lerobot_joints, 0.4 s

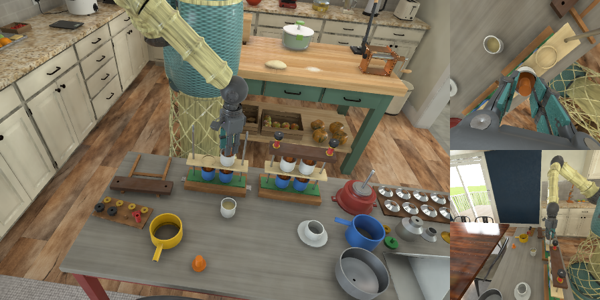R joints 129 16 43 114 -59 -49 -34, 637 3 1051, 0 1 -100, -97 -23 0, 32. Torso joints 734. Camera 1343 -193 1674, -73 19 -66, 19 98 7
{"j1.pos": 129.4, "j2.pos": 15.9, "j3.pos": 42.9, "j4.pos": 113.6, "j5.pos": -59.5, "j6.pos": -48.6, "j7.pos": -33.8, "grip.pos": 28, "t1.pos": 734.2}

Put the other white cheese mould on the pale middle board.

{"j1.pos": 130.3, "j2.pos": 17.9, "j3.pos": 45.5, "j4.pos": 111.4, "j5.pos": -57.7, "j6.pos": -53.4, "j7.pos": -39.8, "grip.pos": 28, "t1.pos": 734.4}
